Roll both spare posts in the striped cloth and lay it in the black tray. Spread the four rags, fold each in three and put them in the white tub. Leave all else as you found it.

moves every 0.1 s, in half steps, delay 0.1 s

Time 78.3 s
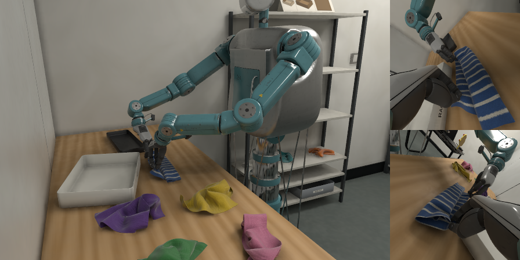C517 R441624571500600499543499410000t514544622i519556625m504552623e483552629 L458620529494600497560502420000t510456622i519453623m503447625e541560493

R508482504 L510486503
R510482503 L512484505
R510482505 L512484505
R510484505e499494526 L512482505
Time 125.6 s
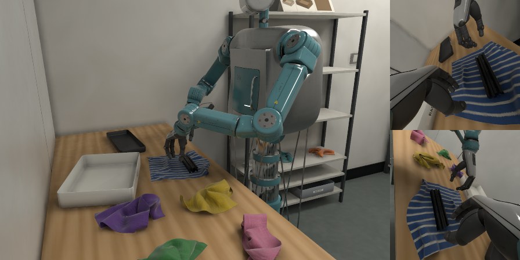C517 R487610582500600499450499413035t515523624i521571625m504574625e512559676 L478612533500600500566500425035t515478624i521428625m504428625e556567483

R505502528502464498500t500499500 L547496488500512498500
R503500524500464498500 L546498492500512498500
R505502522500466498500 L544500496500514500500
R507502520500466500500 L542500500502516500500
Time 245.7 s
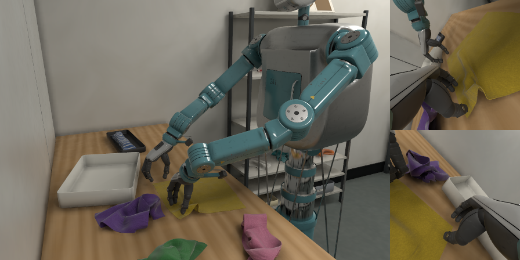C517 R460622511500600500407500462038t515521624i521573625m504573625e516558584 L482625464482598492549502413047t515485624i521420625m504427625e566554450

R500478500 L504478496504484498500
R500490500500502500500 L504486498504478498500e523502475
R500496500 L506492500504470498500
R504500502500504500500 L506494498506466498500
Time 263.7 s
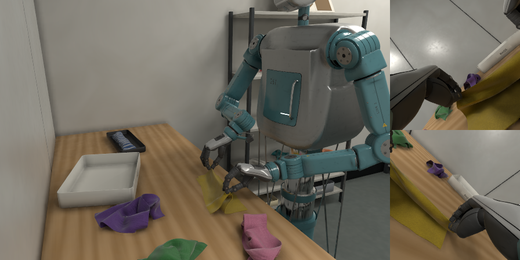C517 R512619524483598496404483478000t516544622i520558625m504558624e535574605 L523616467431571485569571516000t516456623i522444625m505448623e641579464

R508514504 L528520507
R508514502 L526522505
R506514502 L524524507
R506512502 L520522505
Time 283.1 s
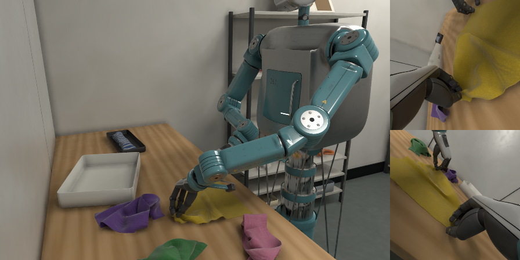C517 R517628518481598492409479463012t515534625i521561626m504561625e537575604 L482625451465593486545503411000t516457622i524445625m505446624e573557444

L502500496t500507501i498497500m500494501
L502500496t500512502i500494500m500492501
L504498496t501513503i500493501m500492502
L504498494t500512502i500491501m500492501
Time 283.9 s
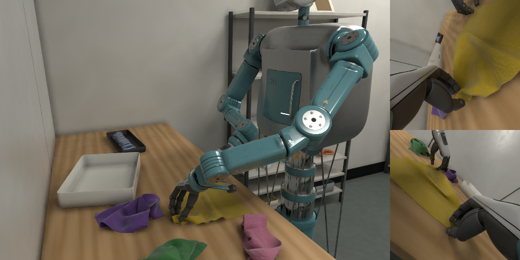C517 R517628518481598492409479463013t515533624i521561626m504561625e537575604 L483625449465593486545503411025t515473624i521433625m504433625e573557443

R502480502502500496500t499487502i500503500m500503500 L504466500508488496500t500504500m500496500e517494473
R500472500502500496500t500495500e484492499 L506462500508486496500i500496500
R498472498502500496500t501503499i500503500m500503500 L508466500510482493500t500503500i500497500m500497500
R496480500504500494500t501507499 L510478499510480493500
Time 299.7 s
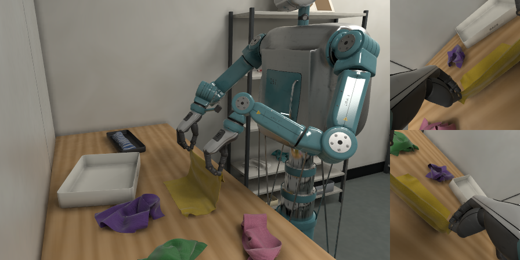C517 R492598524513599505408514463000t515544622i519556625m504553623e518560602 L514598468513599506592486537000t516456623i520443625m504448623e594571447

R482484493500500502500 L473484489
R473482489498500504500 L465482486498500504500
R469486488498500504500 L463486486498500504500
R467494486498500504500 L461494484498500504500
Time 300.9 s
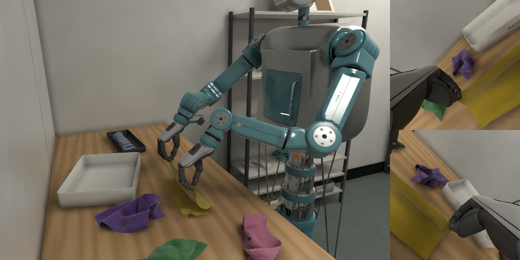C517 R472607516504600502407504462000t515544622i519556625m504553623e516559595 L492607459504600502593495538000t516456623i520443625m504448623e583568449

R473530489498500506500 L475530489498500506500
R479526489 L480526491498500506500
R484522493498500504500 L482522493498500504500
R490512497 L490512497
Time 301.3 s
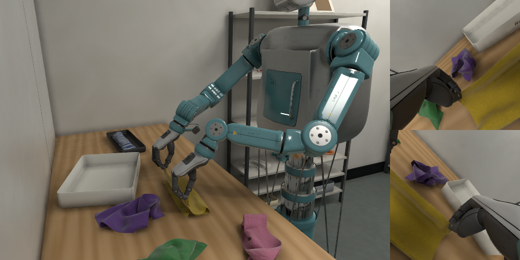C517 R467613513501600501407501462000t515544622i519556625m504553623e517560591 L487613457501600500593499537000t516456623i520443625m504448623e581568450

hold
R500500500
hold
hold
hold
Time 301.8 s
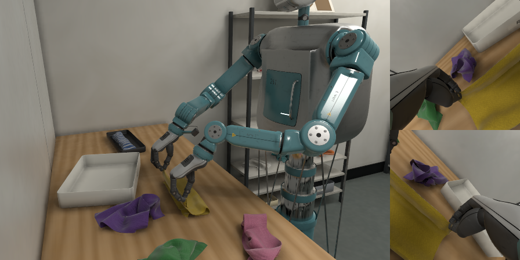C517 R466614513500600500407500462000t515544622i519556625m504553623e517560590 L486614457500600500593500537000t516456623i520443625m504448623e581568451

hold
R500506500502500494500 L500508500502500494500
R500512500503500488500 L498514500505500490500
R500516500505500484500 L498514500507500486500
R502516500507500484500 L502514500507500482500
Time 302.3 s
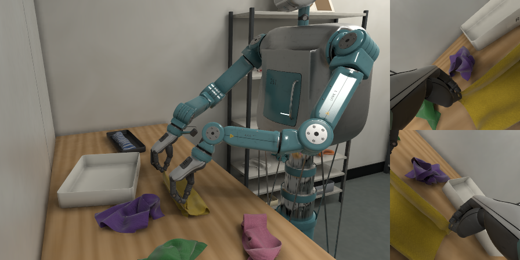C517 R466616513506600502408506462000t515544622i519556625m504553623e516560589 L486616457505600503593494537000t516456623i520443625m504448623e579567452

R510512501509500482500 L510512503507500480500
R516510507509500480500 L518512507507500480500
R529510513509500478500 L529510513509500480500
R537510516509500478500 L537510516509500478500
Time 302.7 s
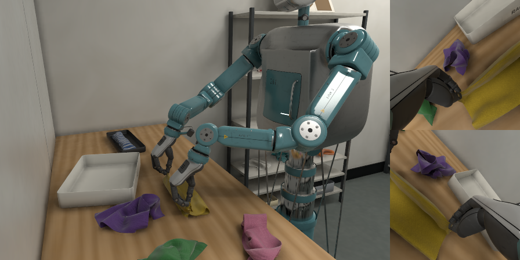C517 R469619514519598508409521463000t515544622i519556625m504553623e515558585 L490619458519598508591479537000t516456623i520443625m504448623e575564453

R537510514509500478500 L535510516509500478500
R527512511509500480500 L527512513509500480500
R514516505504500492500 L514516505504500492500
R506520504498500506500 L506520500496500506500
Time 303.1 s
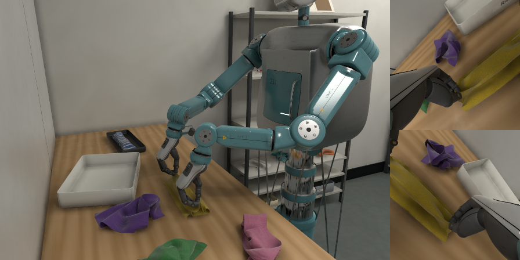C517 R476621517533593513414536465000t515544622i519556625m504553623e516558584 L497621461533593513587464535000t516456623i520443625m504448623e574564454

R502520502493500516500 L502520500493500516500
R500516502491500520500e509514528 L502516500491500520500
R498512498491500522500e509512528 L498512500491500522500
R496510498491500522500e511512521 L494510498491500522500
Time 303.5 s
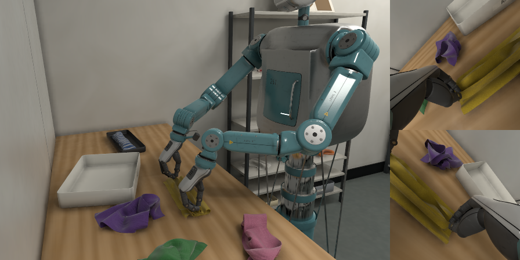C517 R476625517522597509410524463000t515544622i519556625m504553623e518561587 L497625461522597509590476536000t516456623i520443625m504448623e579568453

R494508496491500520500 L492508496493500520500
R492506496493500516500 L494506496493500516500
R494504498497500510500 L496504498495500510500
R498502500498500504500
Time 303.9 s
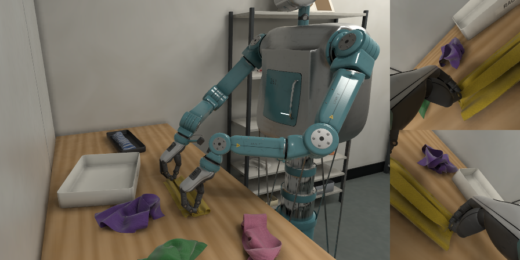C517 R474626516509600504408510463000t515544622i519556625m504553623e520563591 L495626460509600503592490537000t516456623i520443625m504448623e584570453

hold
hold
R500506500496504508500 L502506500496504508500
R502512502495508516500 L502510500495506516500
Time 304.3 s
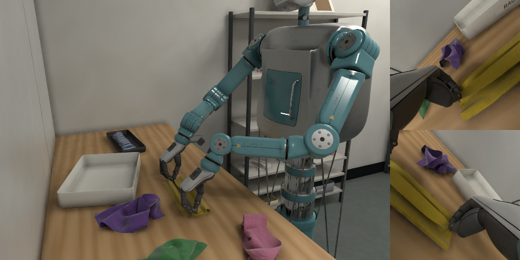C517 R474626516508600503408508463000t515544622i519556625m504553623e520564591 L494626460507600503592492537000t516456623i520443625m504448623e585571453

R504510502495506514500t502513495i501488496m500497499 L504510502495506514500t501486494i500513495m500501499
Rt501500500i501497499m500502501 L502504502498502506500t500499499i500504499m500496501
R500502502t500491502i501503501m500506502 Lt499508501i500498500m500493502
Rt499490502i500504500m500507501 Lt499510502i500497500m500493502
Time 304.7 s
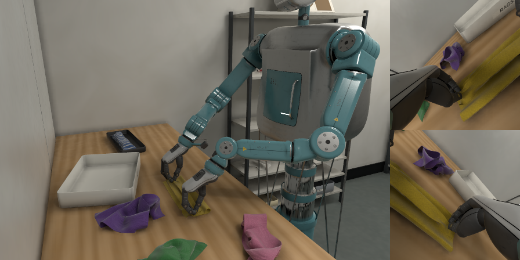C517 R474627516500600500406500466000t516543623i521556625m504553624e523566593 L495628460500600500594500534000t516456623i521443625m504447623e589573453

Rt500490502i500504500 L502500500t499510502
Ri500502500m500504501 Lt500505501
Rt500498500 Lt500501500
Rt500498500i500502500m500504501 Lt500502500i500498500m500497500
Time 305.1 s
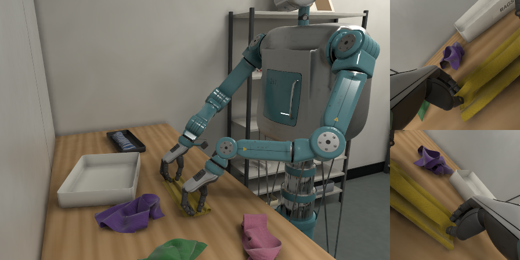C517 R474628517500600500406500466012t515533625i521560625m504560625e523566593 L495628460500600500594500535011t515466624i521441625m504441625e589573453

Rt500499500 L500500500
R502500500t500498500i500503500 Lt500503500i500497500m500497500
Rt500497500i500503500m500504500 L502500500t500504500i500496500m500497500
Ri500503500m500503500 Lt500503500
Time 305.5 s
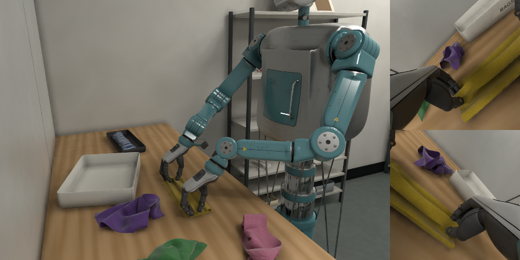C517 R474628517500600500406500466016t515532625i521562625m504563626e523566593 L495628460500600500594500535015t515468624i521438625m504438625e589573453

Rm500501500
Rt500498500i500502500m500501500 Lt500503500i500498500m500497500
R502500500t500497500i500503500m500502500 Li500498500
Rm500502500
L500500502
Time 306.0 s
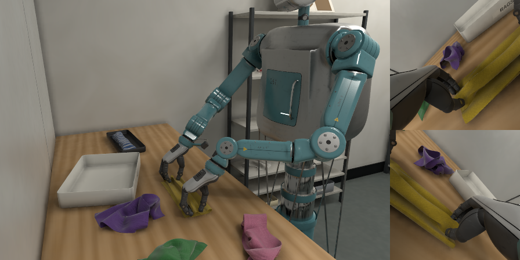C517 R475628517500600500406500466022t515529624i521565625m504566625e523566593 L495628460500600500594500535023t515472624i521435625m504434625e589573453

Rt500498500i500502500m500502500 Lt500503500i500497500m500497500
Rt500497500i500502500m500503500 L502500502
R500500502i500502500
hold
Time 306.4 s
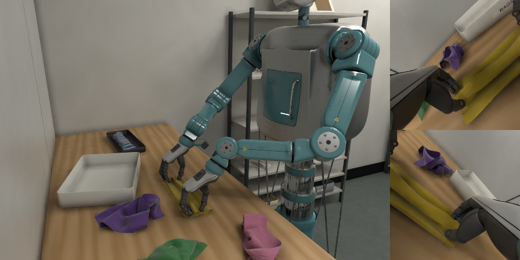C517 R475628517500600500406500466026t515526624i521567625m504567625e523566593 L495628461500600500594500535026t515474624i521432625m504432625e590573453

Rt500498500i500502500m500503500 Lt500503500i500497500m500497500
Rt500497500i500503500m500504500 Lt500503500
R502500500
Rm500503500
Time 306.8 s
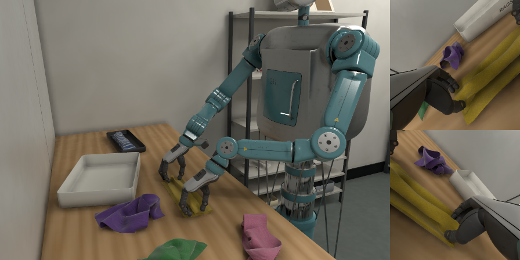C517 R475628517500600500406500466032t515524624i521570625m504571625e523566594 L495628461500600500594500535033t515477624i521429625m504429625e590573453

Rt500497500i500502500 L502500500t500503500i500497500m500498500
Rt500497500i500503500 Lm500498500
Rm500501500 Lm500498500
hold
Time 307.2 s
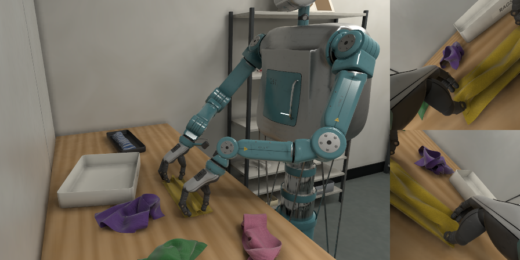C517 R475628517500600500406500466038t515521624i521573625m504574625e523566594 L496628461500600500594500535037t515479624i521426625m504427625e590573453

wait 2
R500498500t500498500i500501500m500501500 L500498500t501502500i500499500m500499500
R502486500 L500486500
R500472500t500498500i500502500m500502500 L500472500t500503500i500498500m500498500
R500464500i500501500 L500464500t500502500
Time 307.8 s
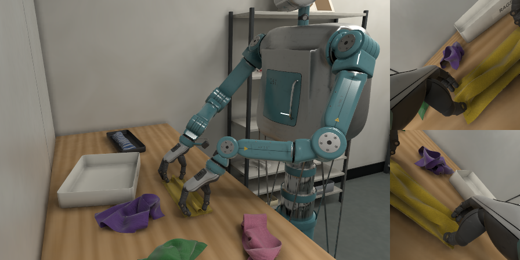C517 R475627517500600500406500466041t515519624i521575625m504575625e523566594 L496627461500600500594500535040t515481624i521425625m504425625e590573452

R500464500t501498500i500502500m500502500 L500464500t500502500i500498500m500498500e497492486
R500466500 L500464500e495492486
R500466500 L500466500e495494488
R500478500t500499500 L500480500
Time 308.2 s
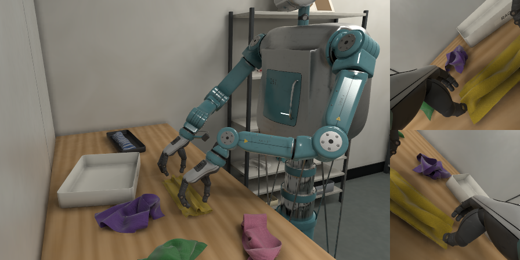C517 R475620517500600500406500466045t515517624i521577625m504577625e522565595 L496620461500600500594500535045t515483624i521423625m504423625e590572450

hold
hold
hold
R500500500
R500504496 L500504506
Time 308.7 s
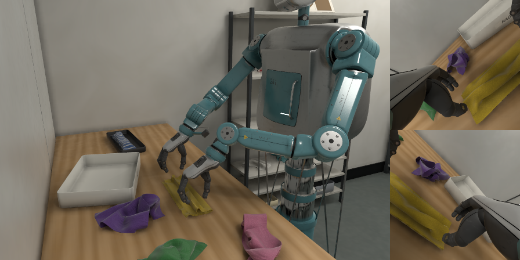C517 R475616517500600500406500466046t515516624i521577625m504577625e521564596 L496617461500600500594500535045t515483624i521423625m504423625e589571449

R501514490500498500500 L501512518500498500500
R503522486500496500500i500499500m500499500 L501522524500496500500
R503528486500494500500 L499530522500494500500
R501532490 L499532516
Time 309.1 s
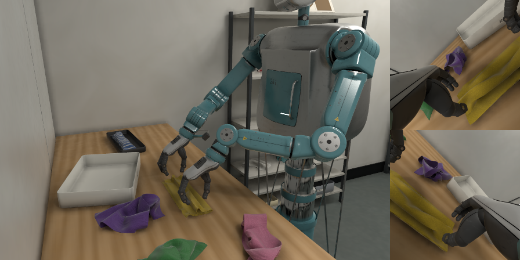C517 R476620515500600500407500464046t515516624i521577625m504577625e521565594 L496620464500600500593500536045t515483624i521423625m504423625e589572452

R500534496500498500500 L500534508
R502532498500498500500 L500532502
R502528500t500501500 L502530500
R500520500e500500496 L500520500
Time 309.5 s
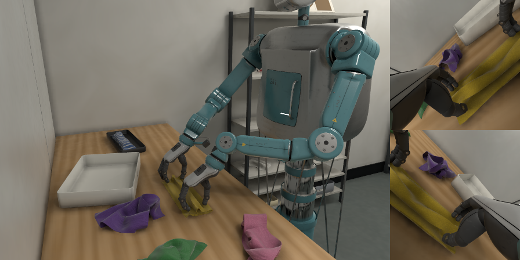C517 R476626514500600500407500462045t515516624i521576625m504577625e523566592 L496626465500600500593500537045t515483624i521423625m504423625e589574455

R500510502e498496498 L500510500
Re498498500
hold
Rt500502500i500499500m500499500 Lt500498500
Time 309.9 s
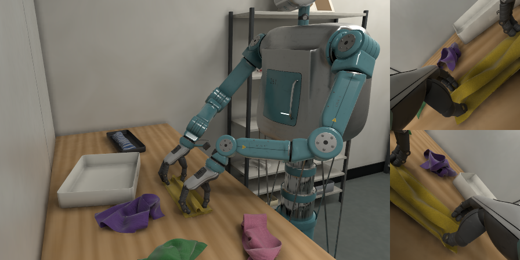C517 R476628514500600500407500462044t515517624i521576625m504576625e523566591 L496628466500600500593500537045t515483624i521423625m504423625e589574456

R498502500t500507499i500496499m500497499 Lt500493500i500503500m500502500
Rt500511498i500493499m500496499 Lt501487498i500507499m500504499
Rt500510498i500493499m500496499 Lt501486498i500509499m500505499
Rt500505500i500496500 Lm500505499
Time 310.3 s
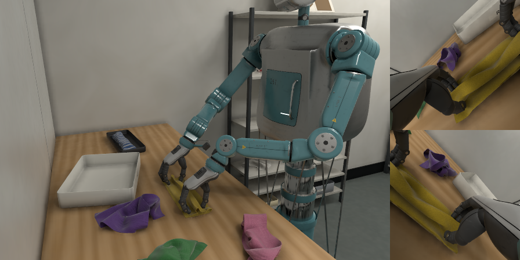C517 R476628514500600500407500462033t516525623i521572624m504574624e523566591 L496628466500600500593500537034t516475623i521427625m504425625e589574455

Rt500504500i500497500m500497500 Li500504500m500504500
Rt500501500 Lt499500500m500503500
Rt500504499i500496499m500496500 Lm500503500
Rt500502500i500498500 Lt499502501
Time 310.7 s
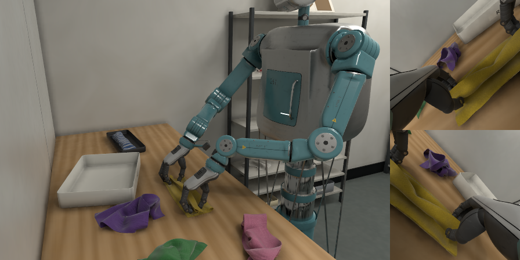C517 R476628514500600500407500462025t516529623i521568624m504570624e523566591 L496628465500600500593500537022t516468622i521433624m504430624e589574455

Rt500506499i500496500m500496500 Lt500497500i500503500m500503500
Rt500506499i500496500m500497500
Rt501510497i499493498m500495499 Lt501491498i500506499m500504500
Rt501507498 Lt501491498i499506499m500505500
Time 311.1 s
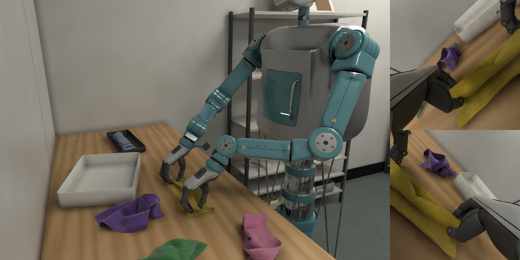C517 R476628514500600500407500462015t516535622i521563624m504566624e523566591 L496628465500600500593500537018t516467623i521435624m504433624e589574455

Rt501507498i500494498m500495499 Lt501489497i499508498m500506499
Ri500496500
Rt500509497i500493498m501495499 Lt500491497i500507498m500505499
Ri500494499 Lt500495499
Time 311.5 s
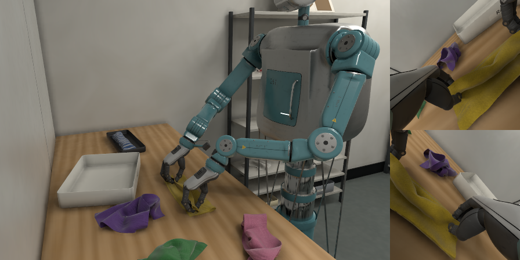C517 R476628514500600500407500462002t517542620i521557623m504561623e523566591 L496628465500600500593500537002t517457620i520442623m504439624e589574455

Rt501511496i500492497m500495499 Lt500492497i500507498m500504499
Li500508498
Rt501512496i499490497m500496500 Lt501488496i500511497m501504499
Ri499489497 Lm501504499
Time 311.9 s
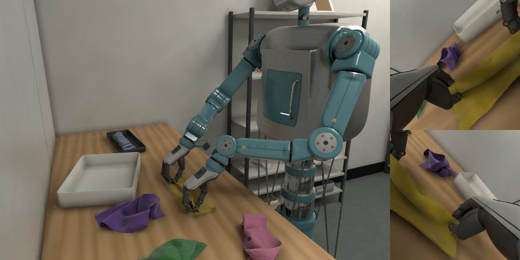C517 R476628514500600500407500462000t517544620i521557623m504556622e523566591 L496628465500600500593500537000t517457621i521442624m504442623e589574455

Rt501513495i499488496m500497499 Lt501486494i499512496m500505499
Rt501515494i500487495m500496499 Lt501485493i499513495m500506498
Ri500486495m500496499 Li499514495
Rm500496499 Lt501484493
Rt501516493m500496499
